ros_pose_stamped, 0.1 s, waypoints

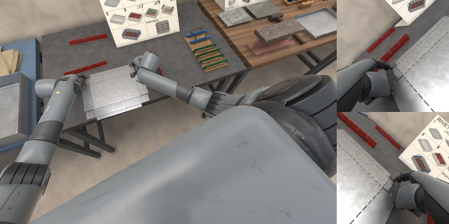R 657 -170 800, 10 2 -99, 99 0 10, 0, tips 35 77 94, 30 115 119, 6 40 65, -13 38 60. L 714 147 801, 8 -4 -100, -94 34 -9, 0, tips 35 -77 95, 30 -114 119, 6 -41 64, -13 -38 60. Base. Camera 102 -31 1458, 36 -21 -91, -50 -87 0
right_pose: {position: {x: 0.6572, y: -0.1704, z: 0.8000}, orientation: {x: 0.704, y: 0.708, z: 0.042, w: 0.031}}
right_gripper: {position: 0.0000}
right_thumb: {thumb_x: 0.0353, thumb_y: 0.0769, thumb_z: 0.0941}
right_index: {index_x: 0.0300, index_y: 0.1146, index_z: 0.1189}
right_middle: {middle_x: 0.0056, middle_y: 0.0401, middle_z: 0.0646}
right_ring: {ring_x: -0.0130, ring_y: 0.0377, ring_z: 0.0596}
left_pose: {position: {x: 0.7140, y: 0.1474, z: 0.8009}, orientation: {x: -0.573, y: 0.818, z: -0.039, w: 0.024}}
left_gripper: {position: 0.0000}
left_thumb: {thumb_x: 0.0354, thumb_y: -0.0773, thumb_z: 0.0945}
left_index: {index_x: 0.0299, index_y: -0.1138, index_z: 0.1187}
left_middle: {middle_x: 0.0056, middle_y: -0.0405, middle_z: 0.0644}
left_ring: {ring_x: -0.0130, ring_y: -0.0375, ring_z: 0.0595}
base: {forward: 0.0000, left: 0.0000, turn_left: 0.000}

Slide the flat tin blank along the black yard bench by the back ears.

right_pose: {position: {x: 0.6367, y: -0.1677, z: 0.7954}, orientation: {x: 0.704, y: 0.708, z: 0.041, w: 0.032}}
right_thumb: {thumb_x: 0.0352, thumb_y: 0.0768, thumb_z: 0.0941}
right_index: {index_x: 0.0293, index_y: 0.1086, index_z: 0.1215}
right_middle: {middle_x: 0.0056, middle_y: 0.0399, middle_z: 0.0660}
right_ring: {ring_x: -0.0129, ring_y: 0.0373, ring_z: 0.0602}
left_pose: {position: {x: 0.6895, y: 0.1533, z: 0.8014}, orientation: {x: -0.573, y: 0.819, z: -0.038, w: 0.023}}
left_thumb: {thumb_x: 0.0354, thumb_y: -0.0771, thumb_z: 0.0947}
left_index: {index_x: 0.0297, index_y: -0.1084, index_z: 0.1210}
left_middle: {middle_x: 0.0056, middle_y: -0.0406, middle_z: 0.0644}
left_ring: {ring_x: -0.0128, ring_y: -0.0375, ring_z: 0.0595}
